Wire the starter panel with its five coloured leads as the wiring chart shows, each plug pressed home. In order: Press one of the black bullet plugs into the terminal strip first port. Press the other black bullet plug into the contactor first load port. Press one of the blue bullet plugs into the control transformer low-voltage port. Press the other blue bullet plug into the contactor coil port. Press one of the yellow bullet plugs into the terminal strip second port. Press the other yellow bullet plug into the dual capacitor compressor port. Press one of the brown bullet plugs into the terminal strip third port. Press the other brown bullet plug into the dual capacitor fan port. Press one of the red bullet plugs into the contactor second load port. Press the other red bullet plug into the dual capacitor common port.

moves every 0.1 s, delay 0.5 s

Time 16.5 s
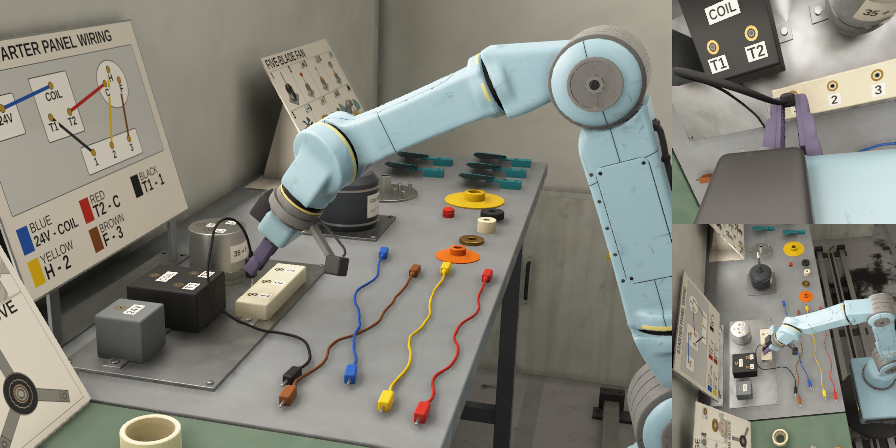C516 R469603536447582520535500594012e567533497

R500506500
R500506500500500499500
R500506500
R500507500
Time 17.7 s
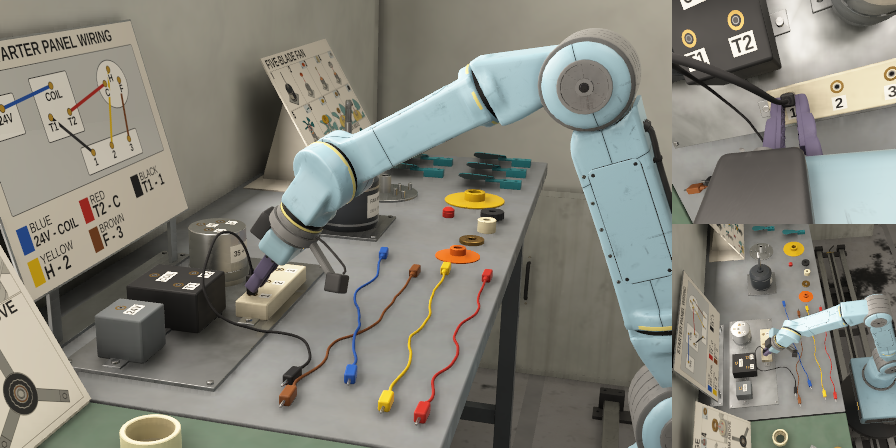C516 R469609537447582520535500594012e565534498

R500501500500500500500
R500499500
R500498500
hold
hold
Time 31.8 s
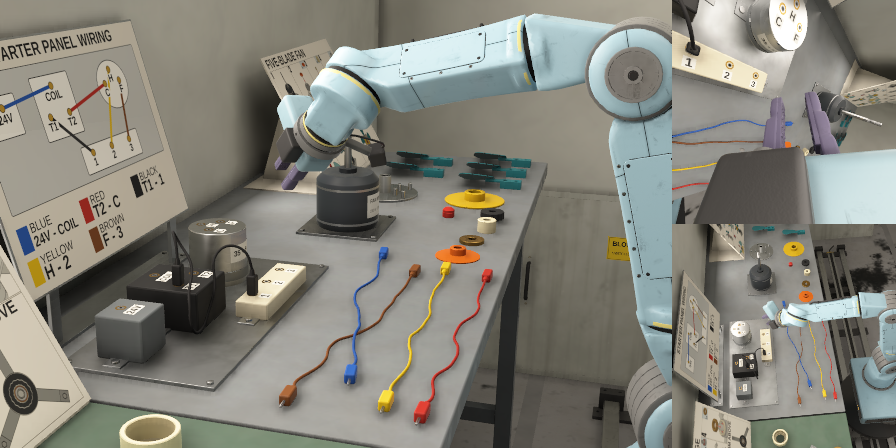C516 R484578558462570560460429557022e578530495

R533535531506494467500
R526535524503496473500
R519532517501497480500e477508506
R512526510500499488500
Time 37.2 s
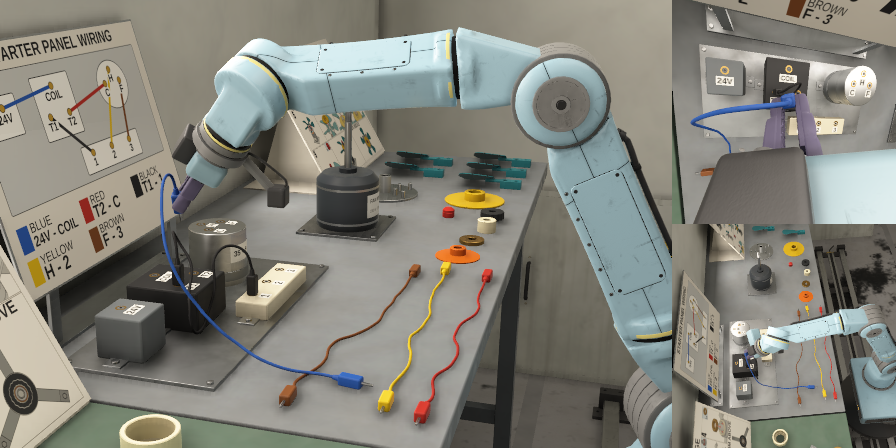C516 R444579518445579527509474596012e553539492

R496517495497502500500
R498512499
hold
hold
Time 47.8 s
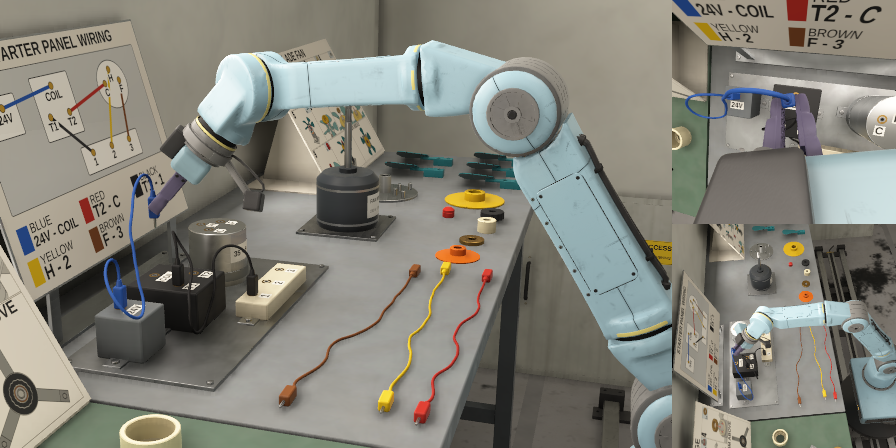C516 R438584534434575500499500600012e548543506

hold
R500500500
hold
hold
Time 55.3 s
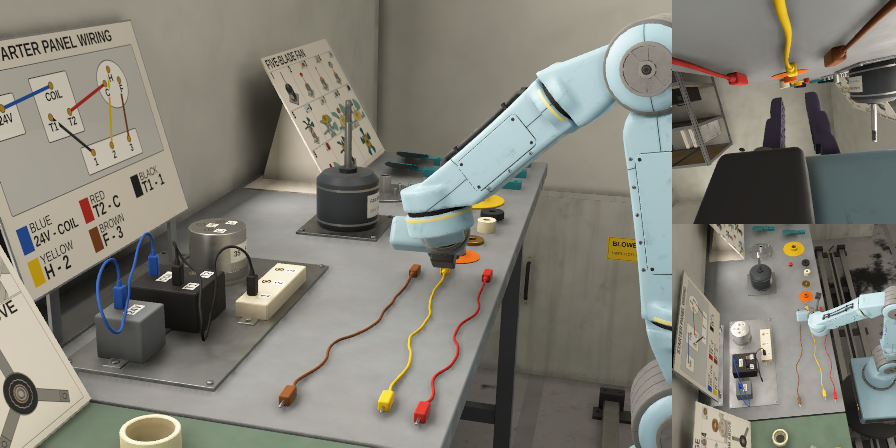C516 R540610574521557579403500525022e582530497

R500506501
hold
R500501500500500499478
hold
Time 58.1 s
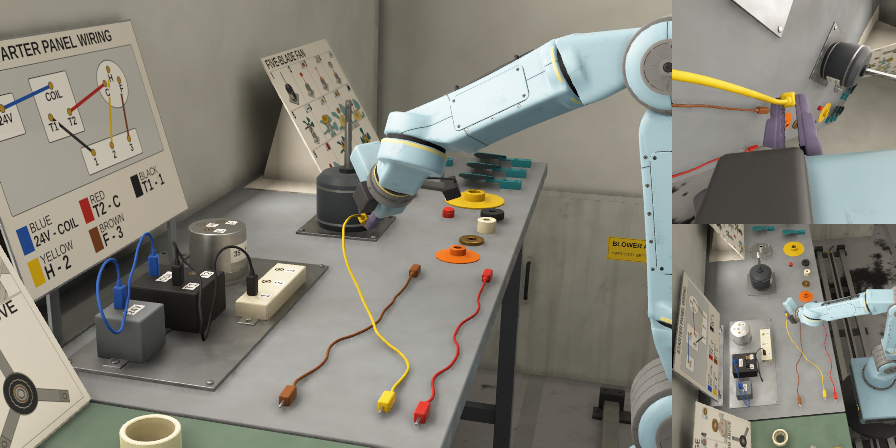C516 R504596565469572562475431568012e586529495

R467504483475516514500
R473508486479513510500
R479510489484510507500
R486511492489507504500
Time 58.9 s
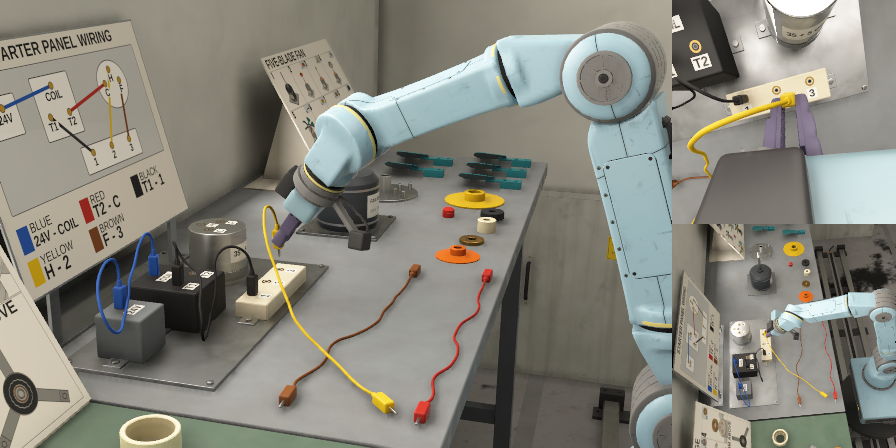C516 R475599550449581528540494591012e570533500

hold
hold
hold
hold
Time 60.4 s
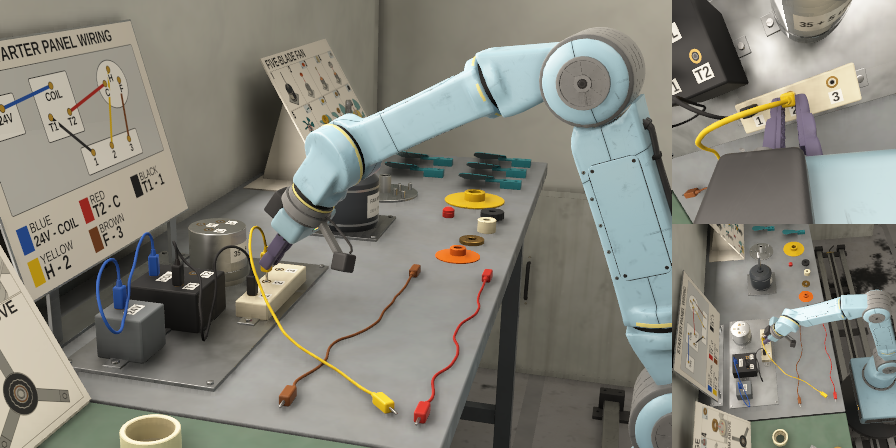C516 R473606549449582524544501590012e567534502

R500510500499500498500
R500511500
R500513500
R500512500499500498500
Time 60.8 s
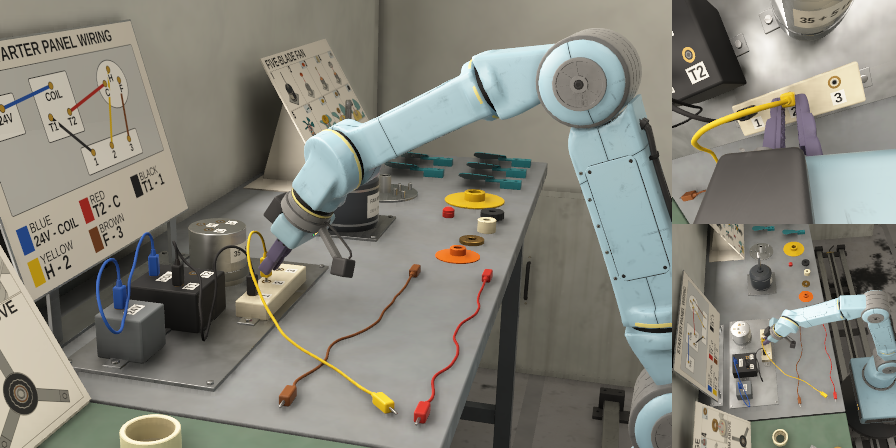C516 R473608549449582524544502590012e566534502

R500509500
R500507500499500498500
R500504500499500499500
R500502500499500500500
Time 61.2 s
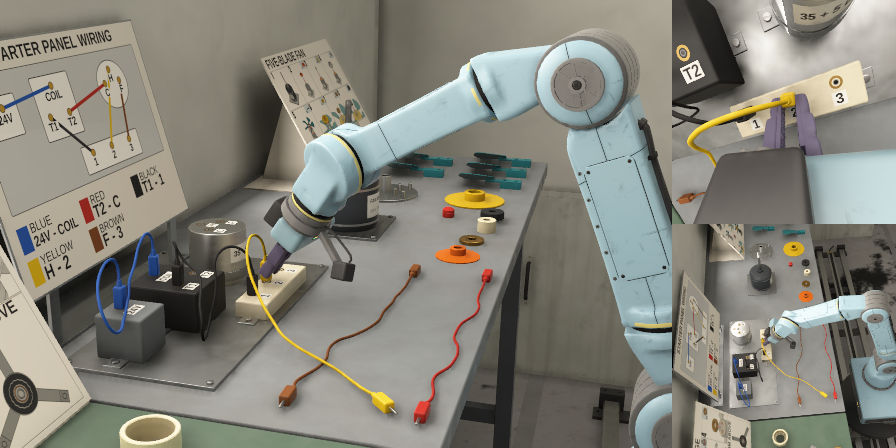C516 R473609549449582524544501590012e566535503

R500499500
hold
hold
R500499500500500501510
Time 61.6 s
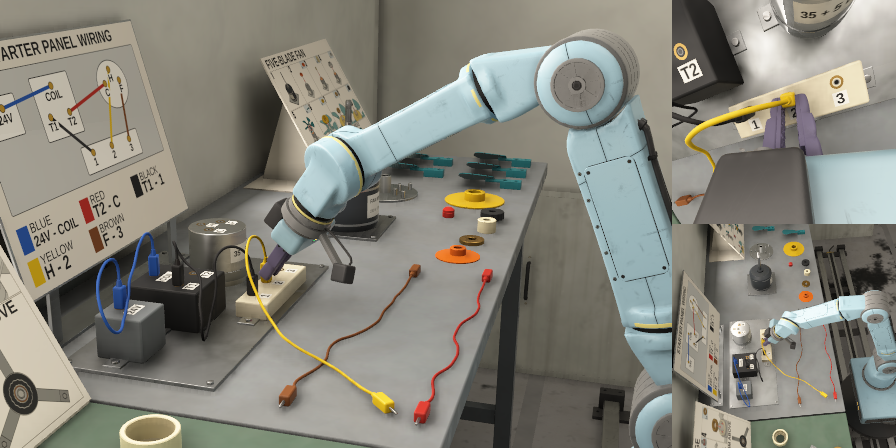C516 R473609549448582524544501590012e566535502

hold
hold
hold
R501498500
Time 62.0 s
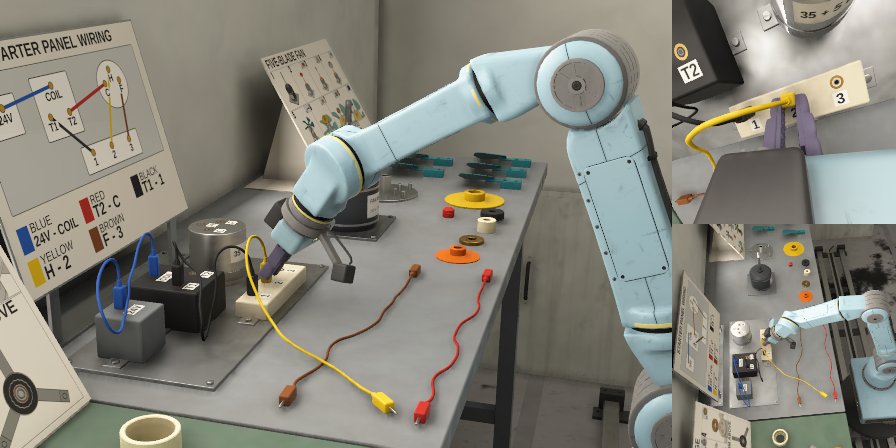C516 R473609549448582524544501590012e566535502

R502494500
R503487498
R505478495499501500500
R508473489496501499500
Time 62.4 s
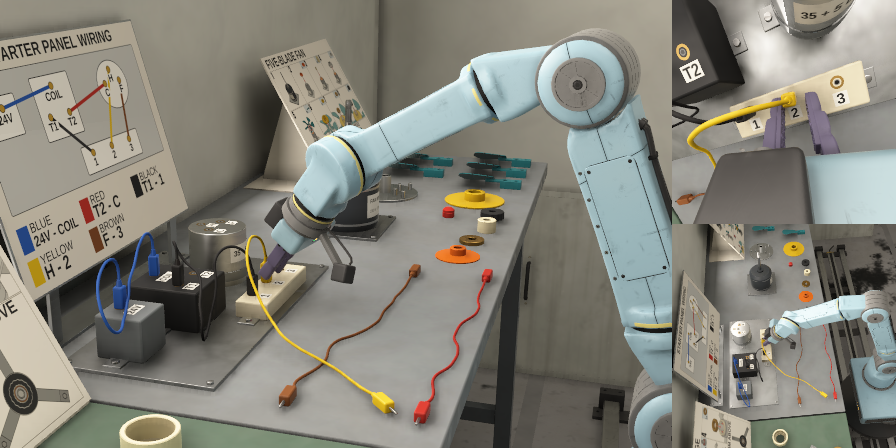C516 R473609549448582524544502590022e566534502

R511474481492502499500
R512478474486502498500
R514486466480503495500
R515495459475504492500
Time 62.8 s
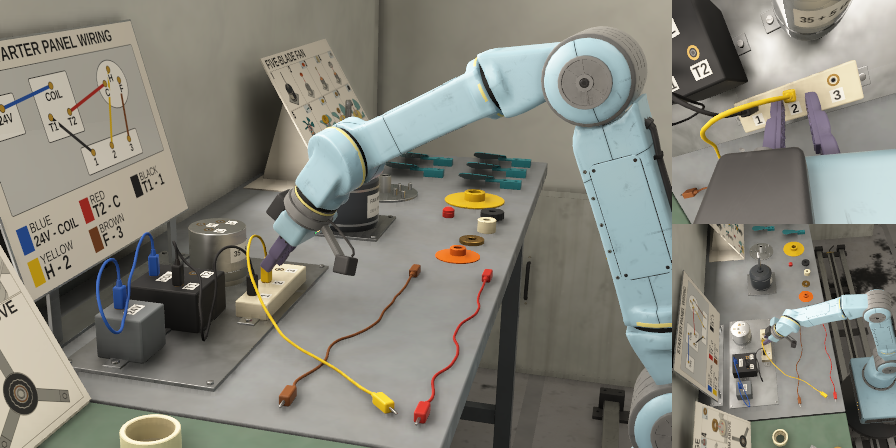C516 R474603548448582524544502590022e569533501

R518499450470505488500
R519501447467505482500
R520500445467505477500
R521501445469505473500
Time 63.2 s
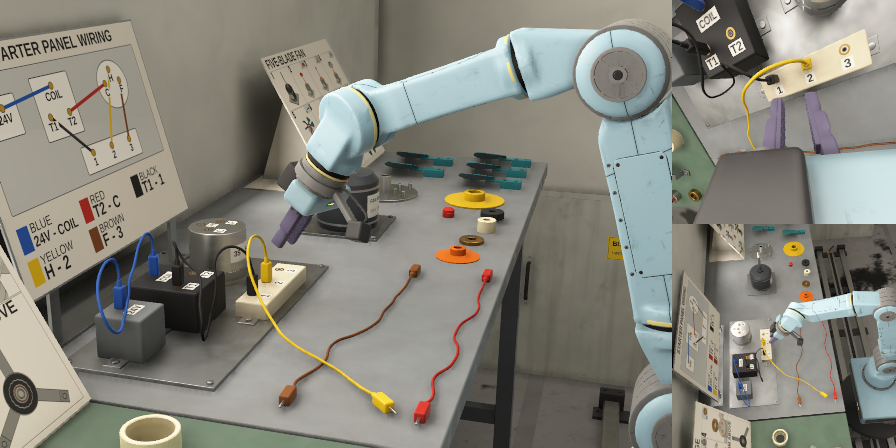C516 R479594537452587509548518586022e576531498

R523502445472504468500
R522505448476503465500
R521511451481503465500e473509499
R519516457486502468500
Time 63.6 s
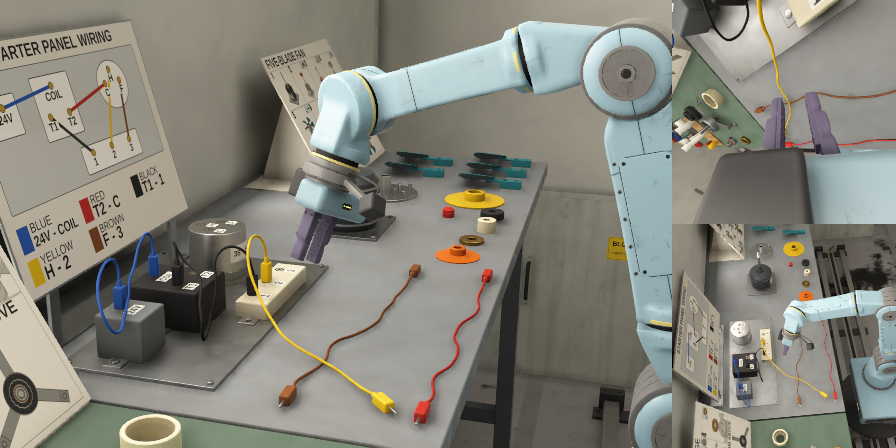C516 R487593515473591470562541567022e575531498

R516522464491500473500
R512525473495500479500
R508524483498500486500
R505520490499500491500
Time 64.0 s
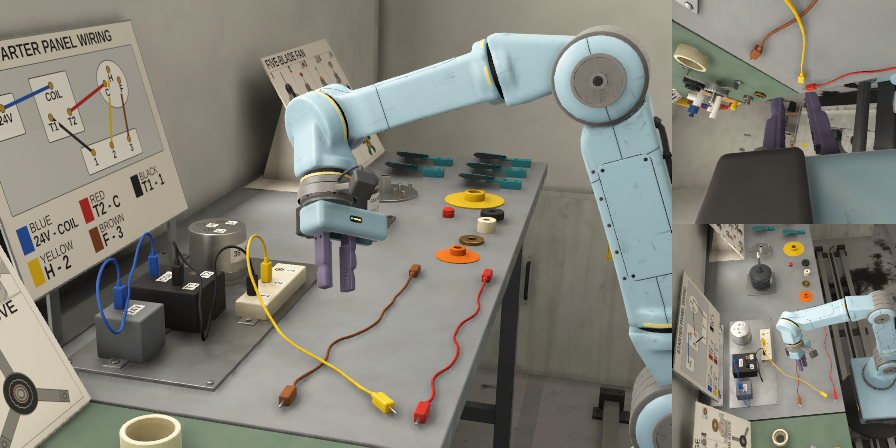C516 R497596492511579439583526549022e566534499

R502513496
R501507498
R500503500
hold
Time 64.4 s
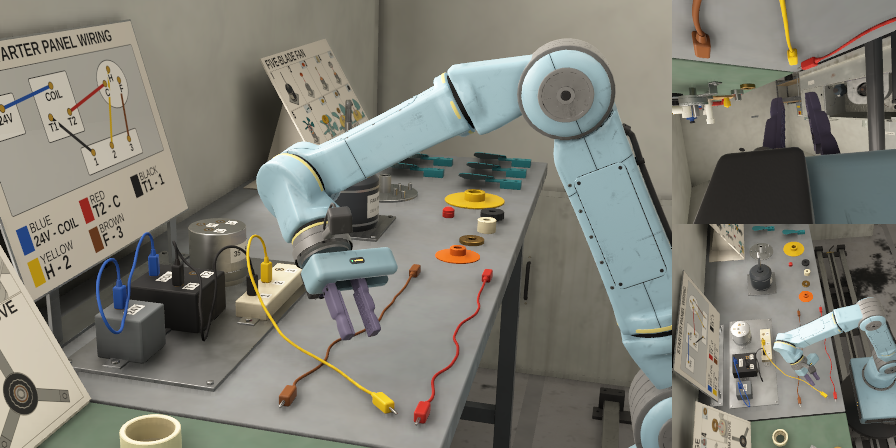C516 R502605480534565432588503547022e557537498

hold
hold
hold
R503502496
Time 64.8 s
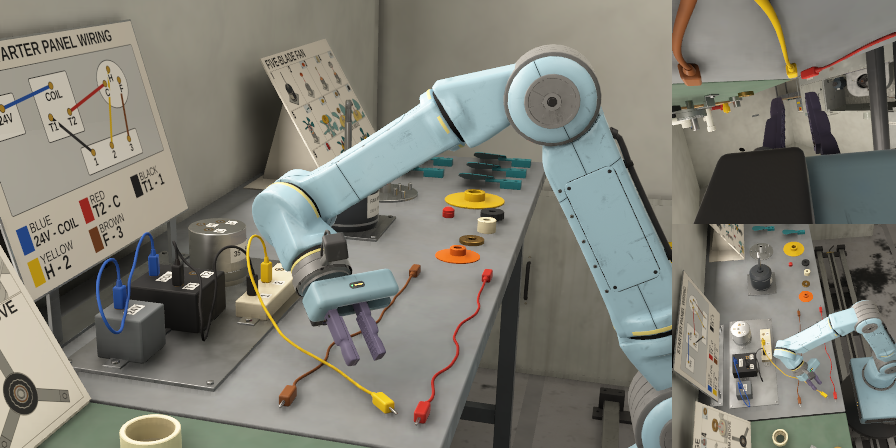C516 R503609479536564432588500547022e555538498

R506505492
R509509486
R511512484
R509514487
R505514493
R502511497
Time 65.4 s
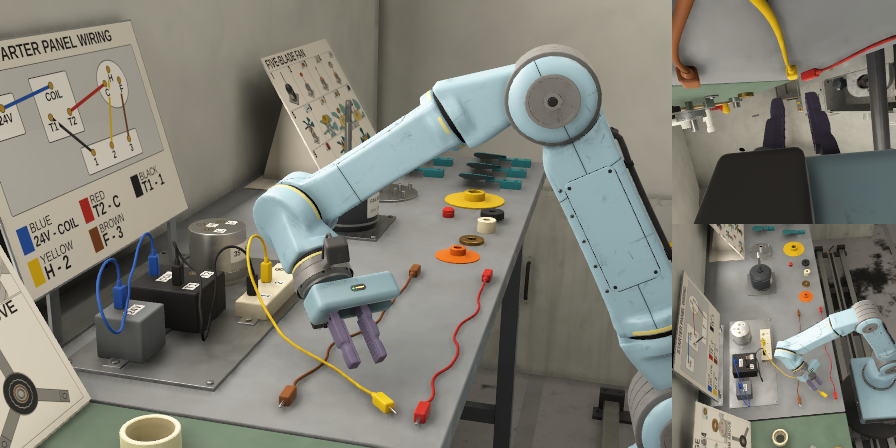C516 R504610477536564432588500547022e556538497

R501506499501499500500
hold
R500500500500500500478
R500500500
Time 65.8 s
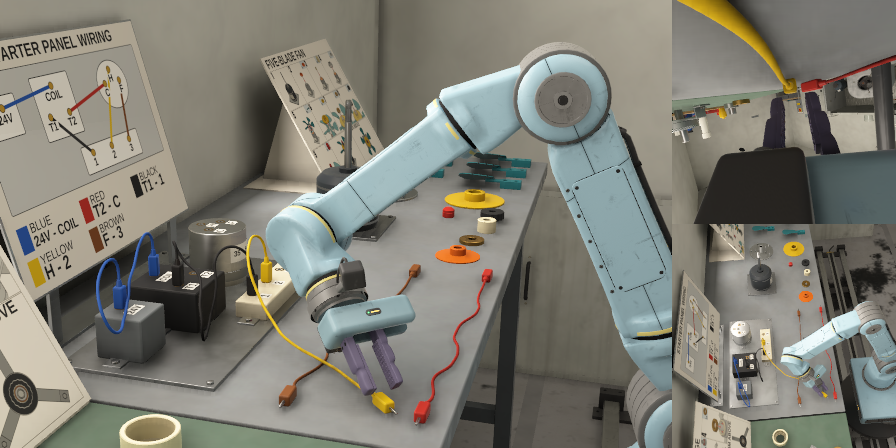C516 R508616472536564432588500547022e556538495

hold
hold
hold
hold
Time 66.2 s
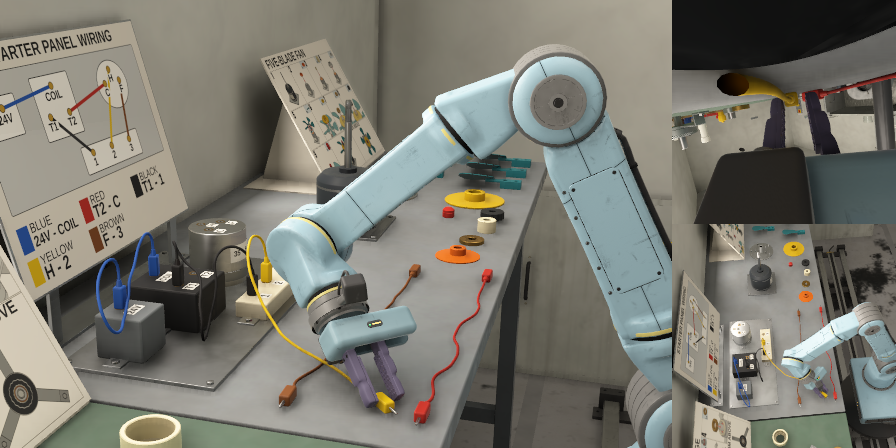C516 R508617472537564433588500548021e556538495

hold
R500497500
R499493500
R498486502500500501500
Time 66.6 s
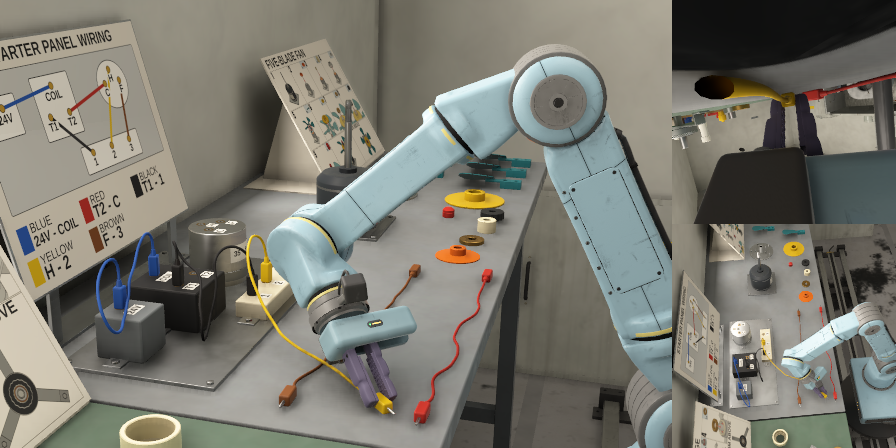C516 R508617472537564433588500548012e556538495

R496479506500500503500
R492472513500500507500
R486468521501501511500
R479465531503501516500
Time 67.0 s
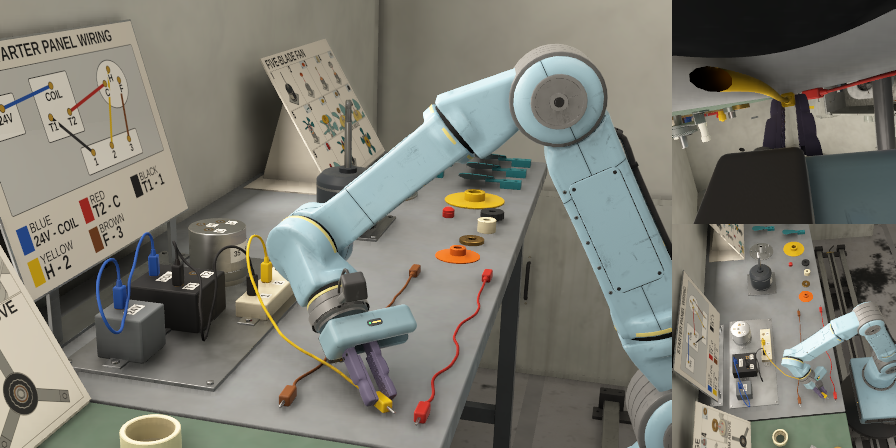C516 R508616472536564433588500548012e556538495

R474465539505500520500
R469466548508500525500
R465469553511500528500
R462472558515499529500
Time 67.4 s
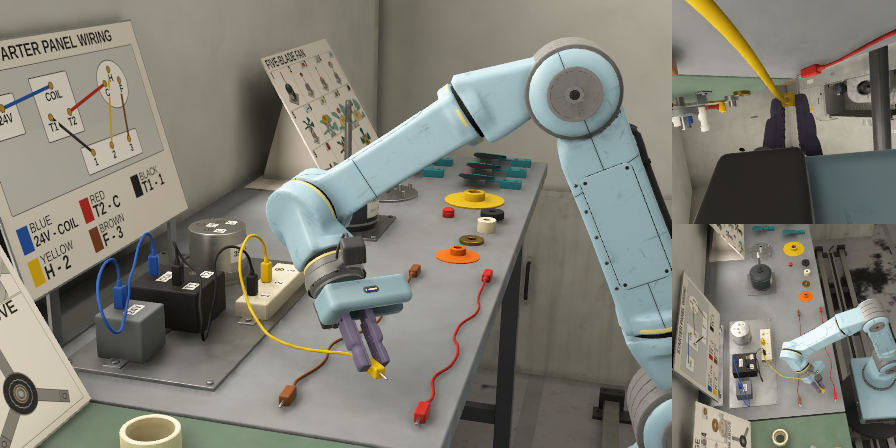C516 R504605477529568433588509547012e562535496

R462479558518499527500
R462486560522499526500
R463493559524499524500
R462498561526498522500
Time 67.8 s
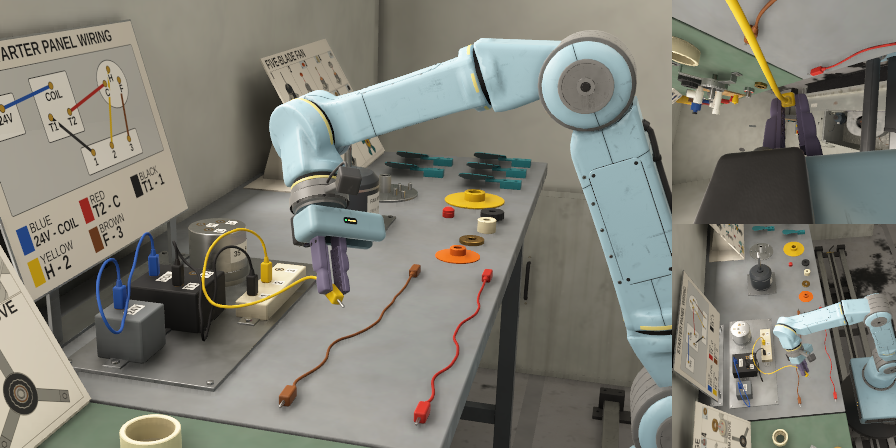C516 R491590497503582442580533550012e565534500

R463500560527498519500
R463501561528498516500
R464501560529498513500
R467502556527498510500
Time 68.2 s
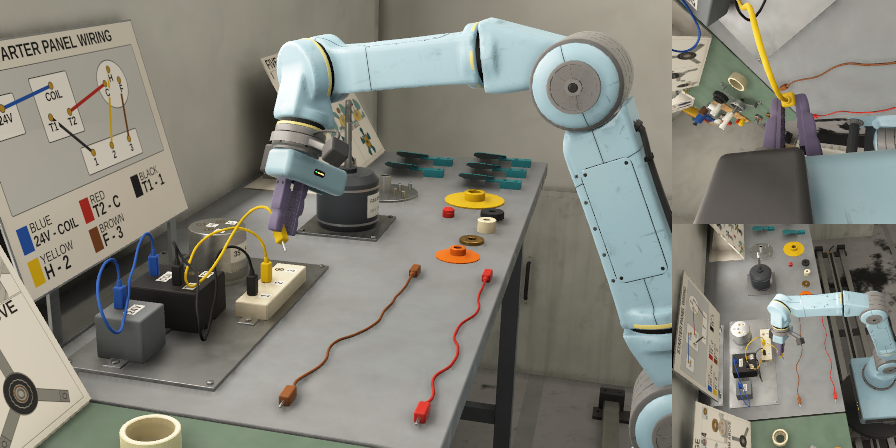C516 R475583523471590469563543565012e563536503

R471503550523499507500
R476507541518499504500
R481511532515499502500
R487513522510499501500
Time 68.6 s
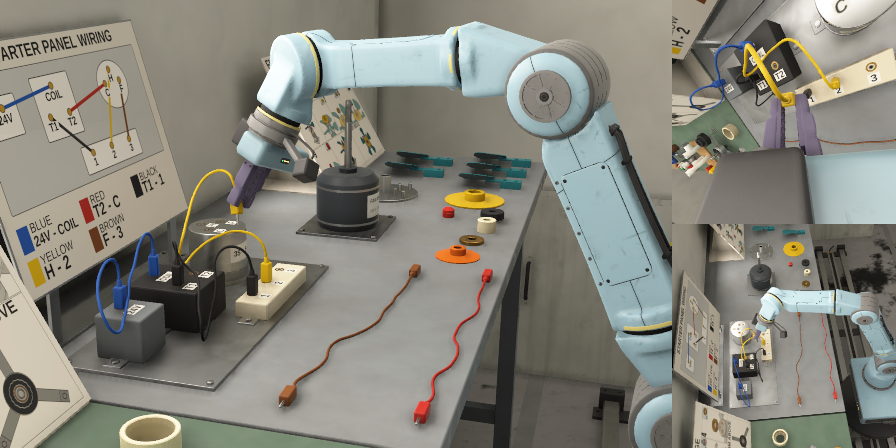C516 R460582549450587504552526582012e556539507

R492513512506500500500
R496510505
R498507501
hold
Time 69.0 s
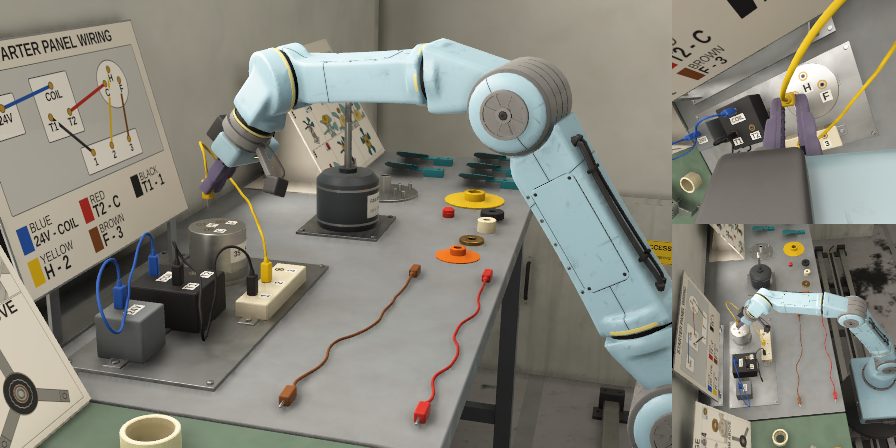C516 R449584568444578527549505587012e548545511

hold
hold
hold
hold
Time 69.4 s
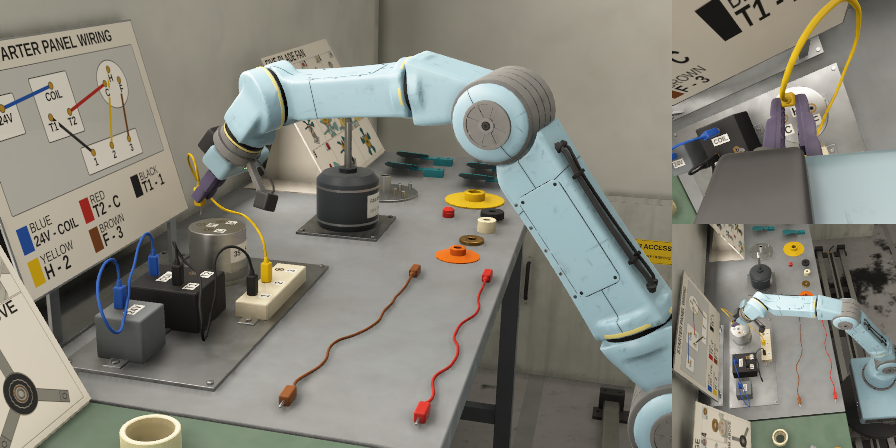C516 R447588571444577531549500587012e545547512

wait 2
R500502499
R501505499500500501500
R501506499
R500506500
R499506500499500499500
R500506500
R500506500
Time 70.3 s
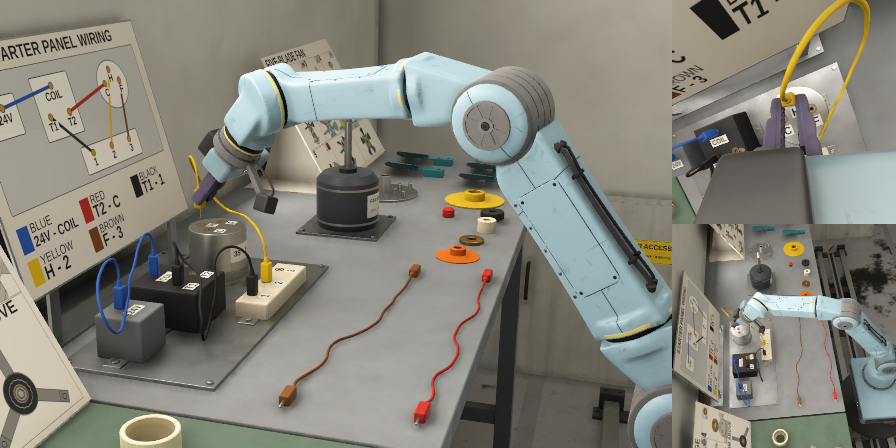C516 R447589571444577531549500587012e545546512

R500506499
R500507499499500499500
R500508500
R500509500499500498500
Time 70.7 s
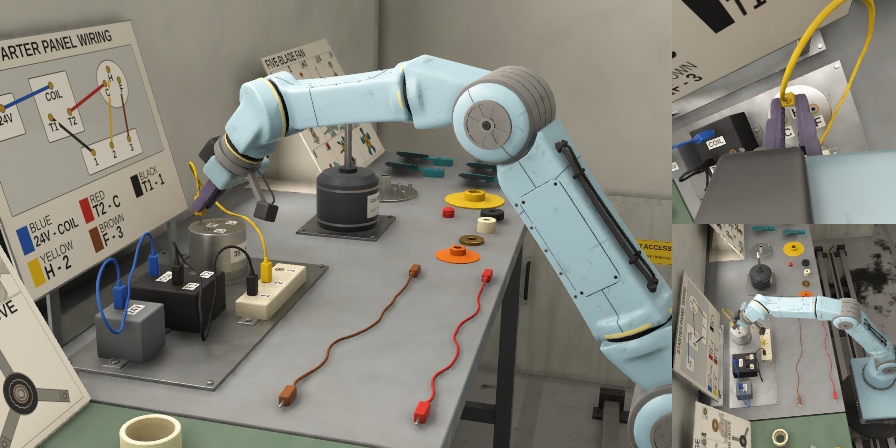C516 R447592571444577531549501587012e545547513

R500510500
R500512499
R500513499498500498500
R500511500
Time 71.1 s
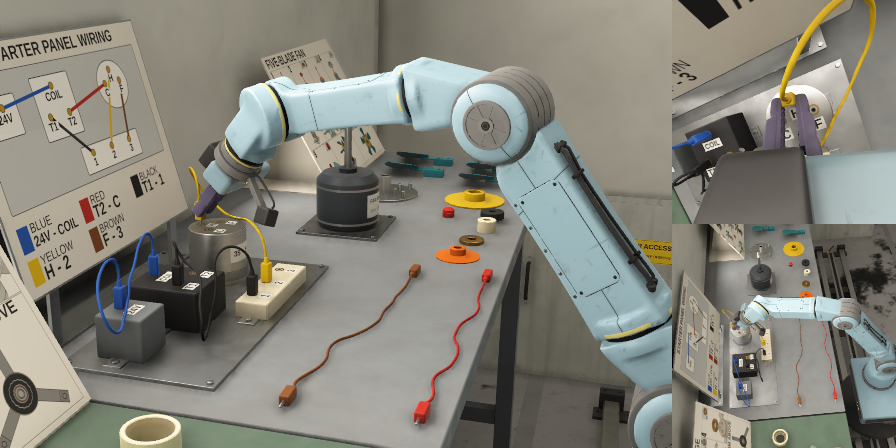C516 R447593571444577531549501587012e545547513

R500509500498500498500
R500506500499500499500
R500504500
R500501500499500499500
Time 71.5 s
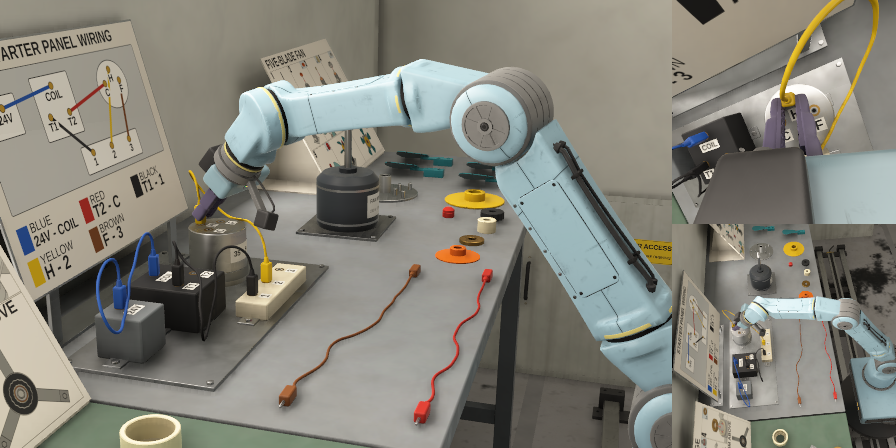C516 R447595571444577531549500587012e545547513

R500499500500500500500
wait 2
R500499500500500500510
hold
R501499500
hold
R501498500
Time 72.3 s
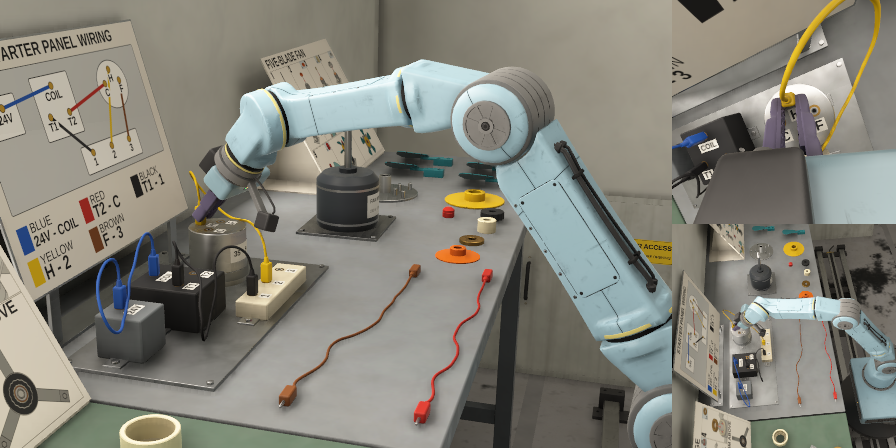C516 R447595571444577531548500588012e545547513

R501494499
R503486498
R505475496
R506466495
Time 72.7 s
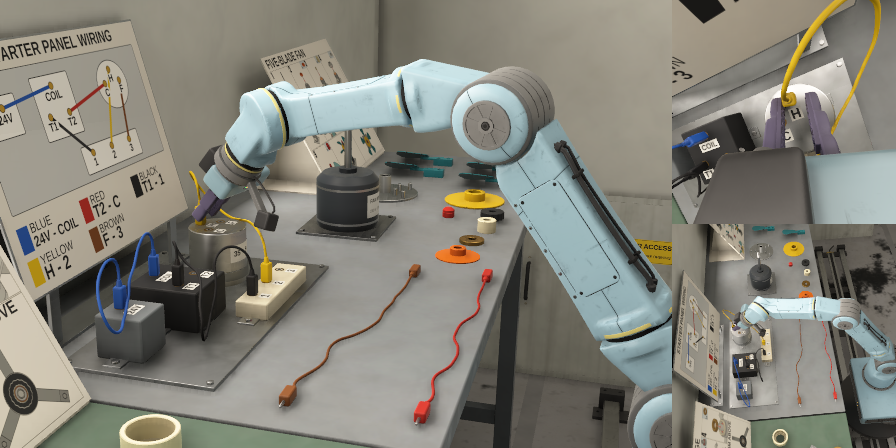C516 R447595571444577531548500588022e545547513

R506461495499500501500
R506462494498501502500
R506468489494502504500
R506476482489503506500
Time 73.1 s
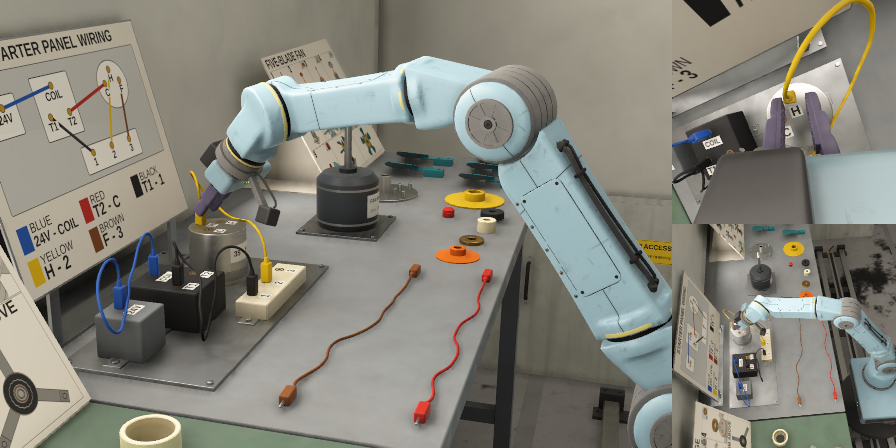C516 R448590571444577531548500588022e547545512

R508485475484505508500
R511491467479506509500
R514495458472507510500
R516498453466508508500
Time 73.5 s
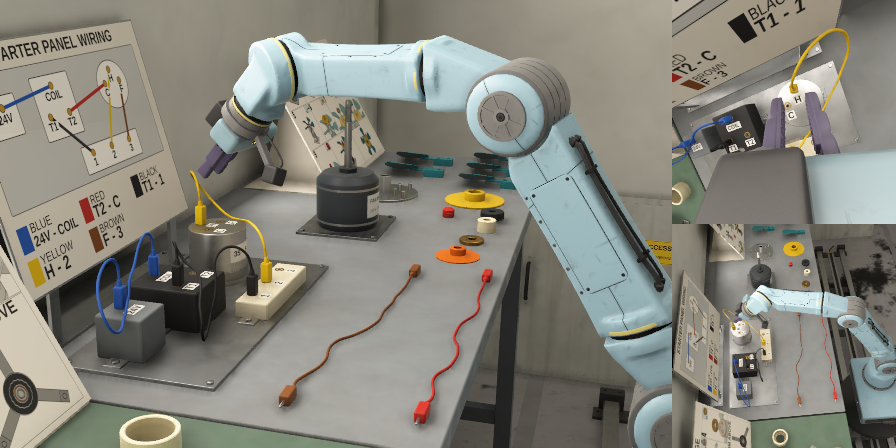C516 R451574568442576530549504587022e551543510

R518500449462508504500
R518503449461508500500
R519508449461507495500
R520515448460506490500
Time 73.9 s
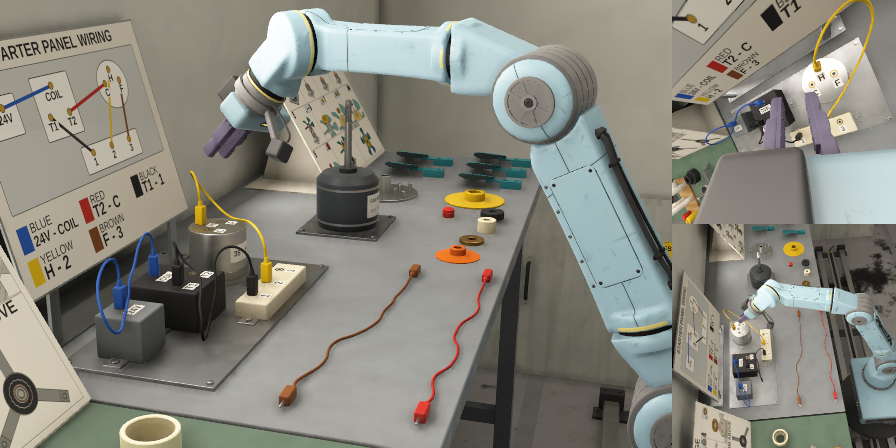C516 R455568555434574514553533578022e560537506

R520522449461505485500
R520528449464504481500
R521535449466503476500
R522538450468503472500
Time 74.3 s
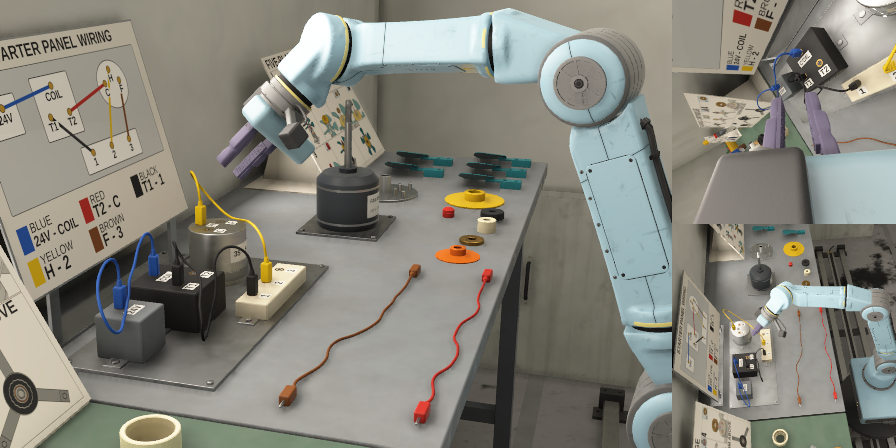C516 R463568534430569482559570540022e570533503

R520539454473502470500
R519539458478501471500
R515538467484500475500
R512537475489500479500
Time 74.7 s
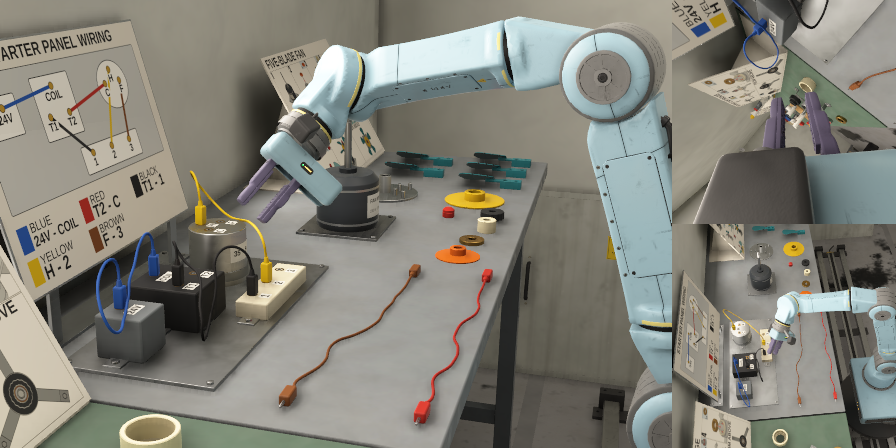C516 R471579511443564449577564495022e572533501

R508531484493500486500
R505523491496499492500
R502516496499499496500
R500509499
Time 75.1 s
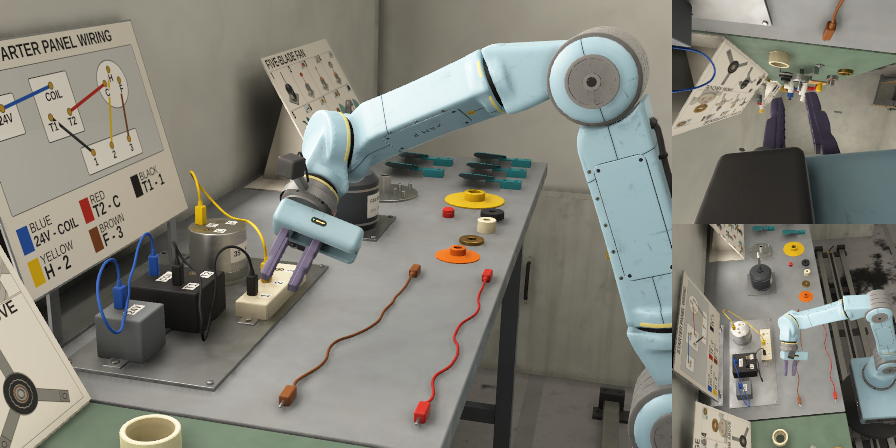C516 R480595492467559426594521475022e566535501

R500503500
hold
hold
hold
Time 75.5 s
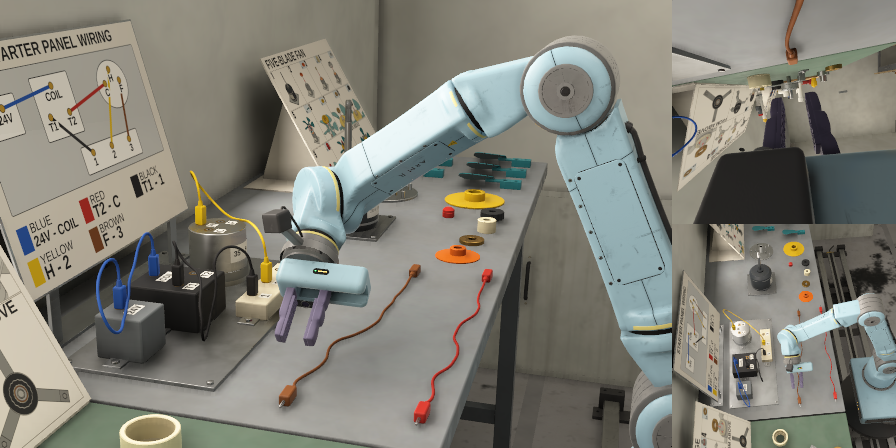C516 R483607486479557421597500474022e560537502

hold
R500502495
R499505490
R498510483
R497513481
R498514484500501500500
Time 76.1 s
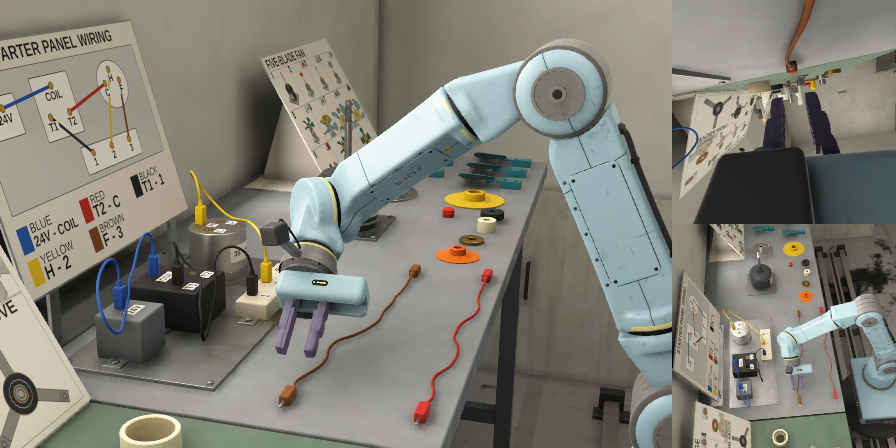C516 R483609486479557421597500474022e559537503

R499514491
R499511496
R500506499
R500503500
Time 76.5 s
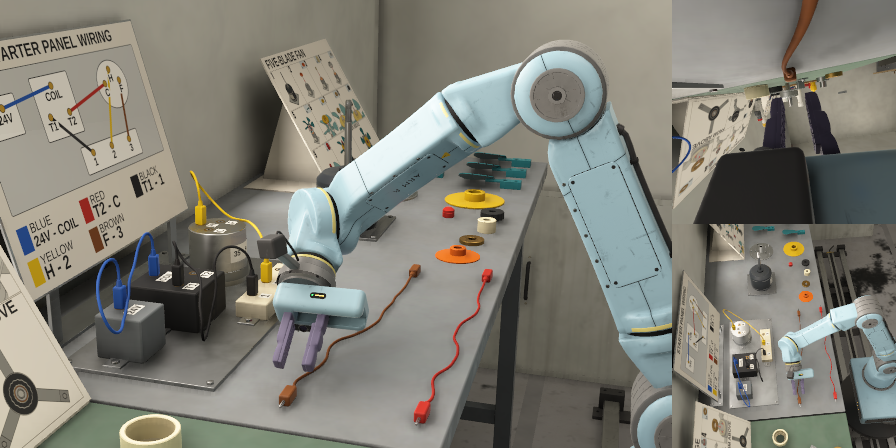C516 R482613479479557421597500474022e558538501

R500501501500500500478
R500500500
hold
hold
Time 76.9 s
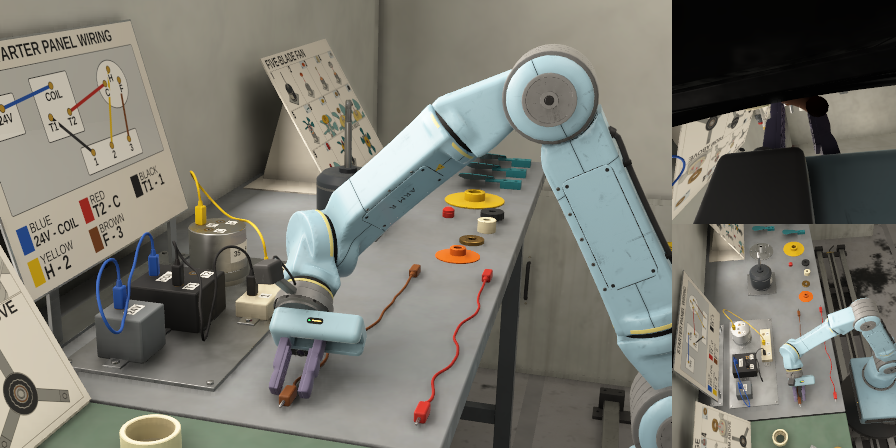C516 R481617477478557421596500473022e556539501

hold
hold
hold
R500497500
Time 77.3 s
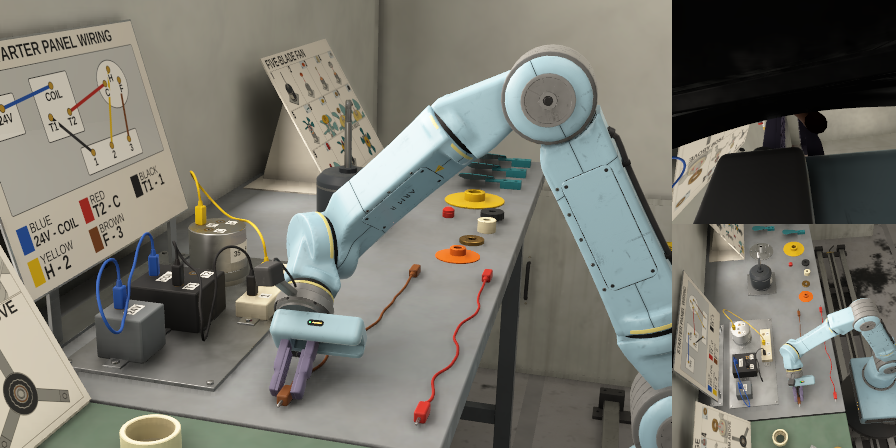C516 R481617477478557421596500473012e555539501

R500493501
R500486502501500501500
R499480505502500504500
R498472511504500509500
